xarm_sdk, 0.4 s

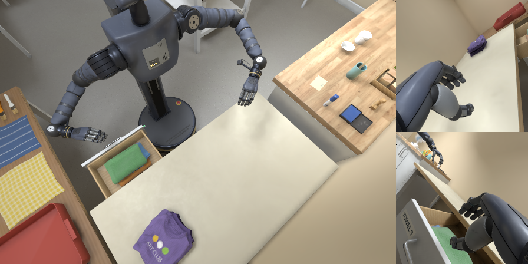R 145 -450 859, 50 45 -74, 48 56 67, 52, tips 15 14 124, 21 81 126, 4 81 125, -13 81 122, -28 83 109. L 488 265 941, 24 -47 -85, -39 75 -53, 47, tips 15 -16 124, 21 -78 126, 4 -77 126, -13 -78 122, -28 -80 109. Base. Camera 760 -292 1839, -29 26 -92, 64 77 2
right.set_servo_cartesian([145.3, -450.2, 858.6, 137.9, 3.8, 135.9])
right.set_gripper_position(462)
right.move_thumb(14.8, 13.5, 124.4)
right.move_index(20.9, 80.5, 125.5)
right.move_middle(4.0, 80.9, 124.9)
right.move_ring(-12.5, 81.3, 121.7)
right.move_little(-27.6, 83.1, 108.9)
left.set_servo_cartesian([488.4, 264.6, 941.4, -148.0, -0.1, -152.6])
left.set_gripper_position(413)
left.move_thumb(14.9, -15.8, 124.4)
left.move_index(20.9, -77.5, 125.6)
left.move_middle(4.0, -77.3, 125.6)
left.move_ring(-12.7, -77.8, 121.6)
left.move_little(-27.7, -80.1, 109.1)
base.move(0.0, 0.0, 0.0)

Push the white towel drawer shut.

right.set_servo_cartesian([109.4, -460.7, 863.4, 140.8, 3.0, 130.3])
right.set_gripper_position(460)
right.move_thumb(14.7, 13.7, 124.4)
right.move_index(21.0, 80.4, 126.0)
right.move_middle(4.0, 80.8, 125.0)
right.move_little(-27.6, 83.3, 108.9)
left.set_servo_cartesian([488.5, 264.5, 941.3, -148.0, -0.1, -152.6])
left.move_thumb(14.9, -15.7, 124.6)
left.move_middle(3.9, -77.2, 125.6)
left.move_ring(-12.6, -77.5, 121.2)
left.move_little(-27.5, -79.4, 109.4)
base.move(0.1, 0.0, 0.0)
